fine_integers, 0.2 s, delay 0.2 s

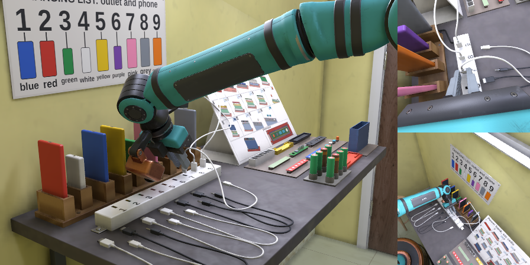R 704 96 67, 11 -60 -79, -98 -19 0, 15. Base. Camera -55 753 384, 71 -67 -23, -69 -73 -1
70440,9585,6743,20302,-16766,6923,1473,0,0,0

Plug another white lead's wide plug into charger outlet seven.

70414,9521,5800,20298,-16761,6918,0,-16,22,-1
